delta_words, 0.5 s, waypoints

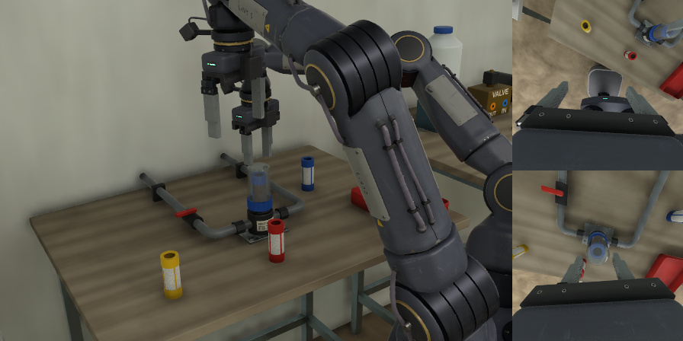R -13 468 1203, 0 100 0, 64 0 77, 55. L -42 295 925, 0 100 0, 59 0 81, 110. Base. Camera 663, -1 39 92, 100 4 0

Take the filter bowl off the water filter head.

R left 1 down 68 cw 1 close 22 L right 0 B500500500
